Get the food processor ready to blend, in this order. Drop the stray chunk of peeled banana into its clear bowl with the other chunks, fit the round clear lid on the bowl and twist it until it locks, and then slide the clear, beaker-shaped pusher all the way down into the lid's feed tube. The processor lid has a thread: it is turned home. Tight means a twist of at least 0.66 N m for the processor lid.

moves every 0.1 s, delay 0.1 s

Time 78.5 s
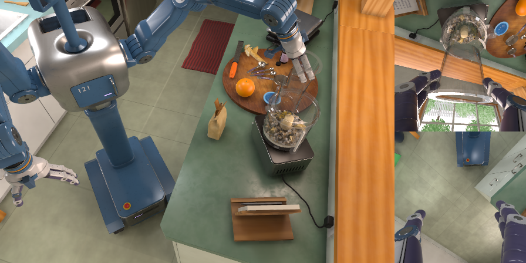C555 R401679330500600500588500548126t500425646i512574647m488574647e360606405 L586650421554584502494501600079t500551645i512457647m488454646e494618478

hold
hold
hold
hold
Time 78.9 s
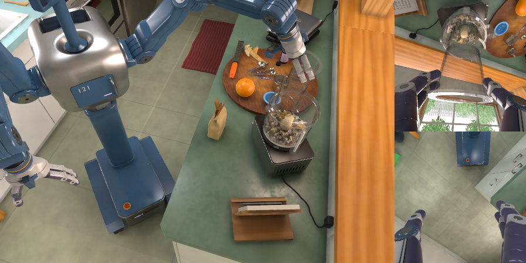C555 R401679330500600500588500548126t500425646i512574647m488574647e360606405 L586650421554584502494501600079t500551645i512457647m488454646e494618478

hold
hold
hold
hold
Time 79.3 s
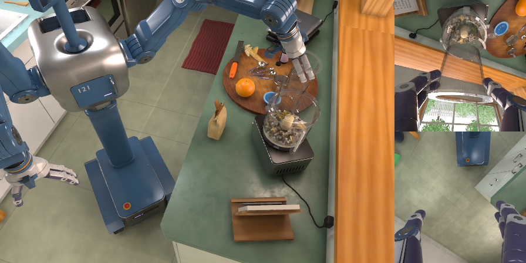C555 R401679330500600500588500548126t500425646i512574647m488574647e360606405 L586650421554584502494501600079t500551645i512457647m488454646e494618478

hold
hold
hold
L496500505500499499500
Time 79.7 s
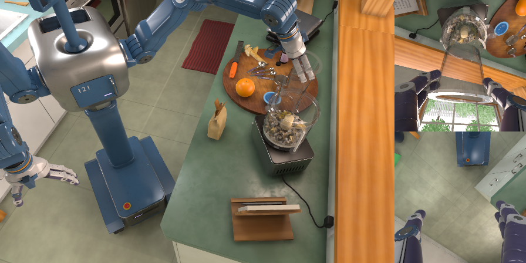C555 R401679330500600500588500548126t500425646i512574647m488574647e360606405 L586650421554584502494501600079t500551645i512457647m488454646e494618478

L494501506500498497500
L493501506500498495500
L492501506500497495500
L492501506500497495500
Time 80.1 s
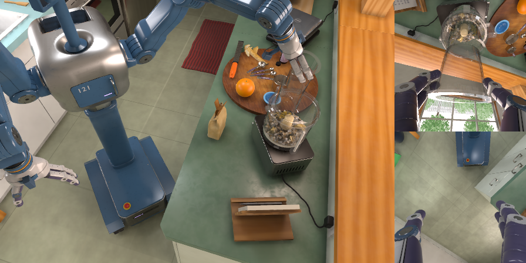C555 R401679330500600500588500548126t500425646i512574647m488574647e360606405 L585650422558581504492501600079t500551645i512457647m488454646e492616482

L493502506500498496500
L494503505500498496500
L496504505
L497505504
